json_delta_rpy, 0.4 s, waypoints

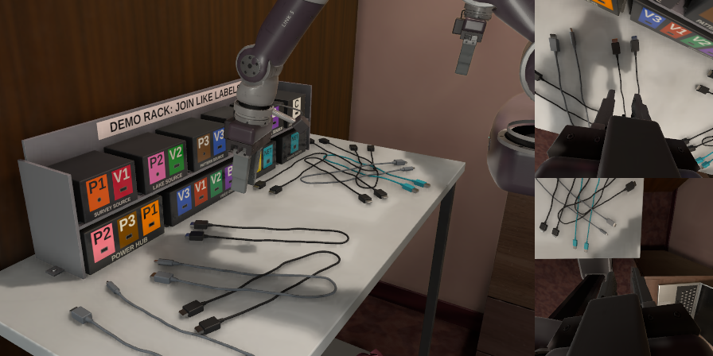R 298 -375 265, 13 1 -99, 16 -99 1, 30. L 539 240 122, 14 3 -99, 17 -98 0, 32. Base. Camera 38 977 490, 48 -79 -38, -85 -52 1

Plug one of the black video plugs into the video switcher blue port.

{"right": {"position": {"x": 34.9, "y": 76.6, "z": 28.2}, "rotation": {"roll": 2.4, "pitch": -9.5, "yaw": 10.8}}, "left": {"position": {"x": 101.0, "y": 10.0, "z": -75.2}, "rotation": {"roll": 2.5, "pitch": -16.7, "yaw": 16.7}}}
